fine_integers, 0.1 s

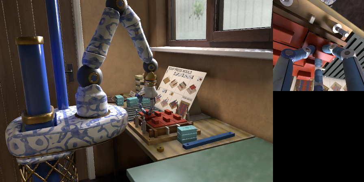R 366 80 88, -2 15 -99, 1 99 15, 19, tips 0 -17 146, 16 9 146, -15 9 146. Base. Camera -98 -1037 468, 33 92 -21, 94 -35 -4
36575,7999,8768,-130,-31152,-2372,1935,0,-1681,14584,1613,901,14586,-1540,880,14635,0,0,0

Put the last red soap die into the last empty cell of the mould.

36585,7998,7844,-125,-31214,-2270,445,0,-585,14064,14,196,13784,133,-9,13666,0,7,1
